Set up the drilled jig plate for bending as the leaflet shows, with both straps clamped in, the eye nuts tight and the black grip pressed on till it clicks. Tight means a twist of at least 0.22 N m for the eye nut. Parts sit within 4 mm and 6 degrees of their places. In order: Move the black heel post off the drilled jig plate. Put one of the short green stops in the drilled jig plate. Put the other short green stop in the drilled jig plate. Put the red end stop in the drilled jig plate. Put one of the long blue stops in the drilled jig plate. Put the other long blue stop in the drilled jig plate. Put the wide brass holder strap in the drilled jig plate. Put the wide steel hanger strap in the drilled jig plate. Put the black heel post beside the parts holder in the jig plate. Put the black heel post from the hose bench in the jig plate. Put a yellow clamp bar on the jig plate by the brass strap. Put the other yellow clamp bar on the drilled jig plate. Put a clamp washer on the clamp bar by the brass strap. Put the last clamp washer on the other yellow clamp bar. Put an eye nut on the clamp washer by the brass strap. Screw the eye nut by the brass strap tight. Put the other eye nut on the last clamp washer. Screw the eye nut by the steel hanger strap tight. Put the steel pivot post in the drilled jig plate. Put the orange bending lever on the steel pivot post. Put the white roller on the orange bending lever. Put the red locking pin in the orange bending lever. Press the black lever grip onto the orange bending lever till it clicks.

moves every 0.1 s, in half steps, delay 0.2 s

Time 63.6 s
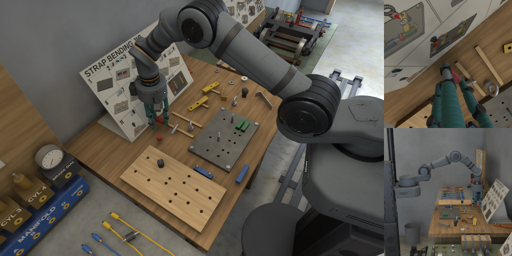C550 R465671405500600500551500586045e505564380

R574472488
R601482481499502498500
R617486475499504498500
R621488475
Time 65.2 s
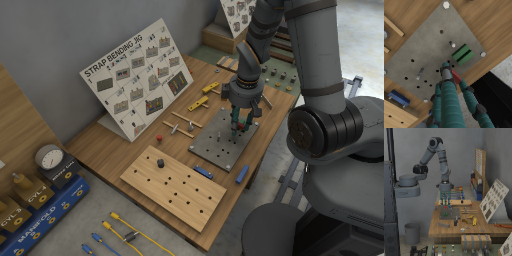C550 R537670391500600499555501584045e544540373

R500516500
R501510502
hold
R500502500
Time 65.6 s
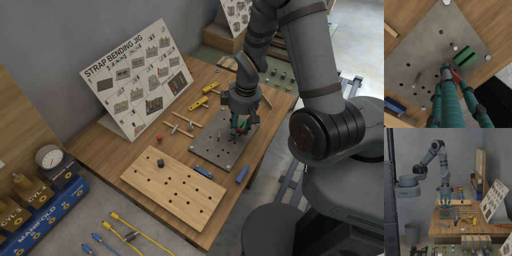C550 R537675391500600500555500584045e543544376

hold
hold
hold
hold
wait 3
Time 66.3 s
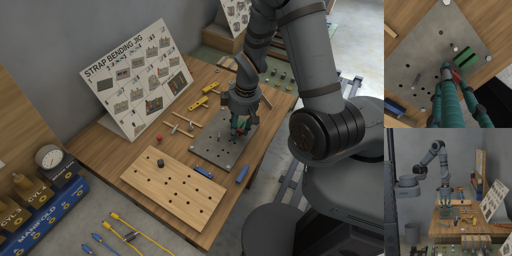C550 R537675391500600500555500584045e543544376

R499500503
R498500504500502500500
R498502504
R499506503
R500508500
R500510500
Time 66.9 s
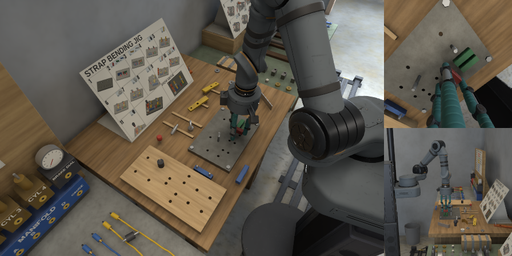C550 R536676392500600500555500583045e543545377

R500510500
R500510500
R500510500
R500510500
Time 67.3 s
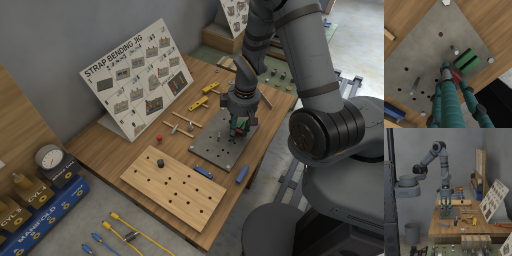C550 R536678392500600500555500583045e542547379

R500508500
hold
R500500500
hold
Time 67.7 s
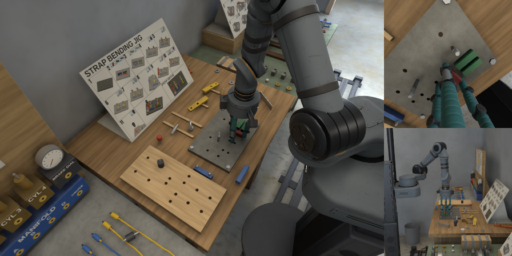C550 R536679392500600500556500583045e542548380

hold
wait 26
R500500500500500500514
R500500500500500500508
hold
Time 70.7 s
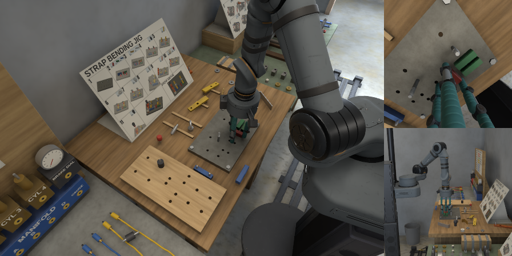C550 R536679392500600500556500583045e542548380

hold
R500490500
R500470500
R499450498
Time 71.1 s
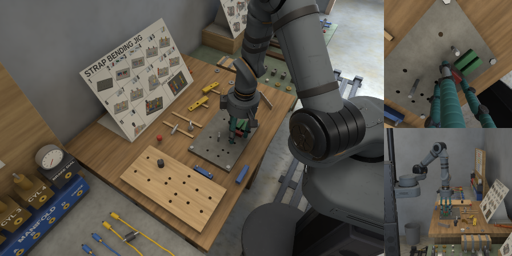C550 R536679392500600500556500583053e542547379

R501440497
R501442484500506500540
R504456461499514498540
R508478431499522498540
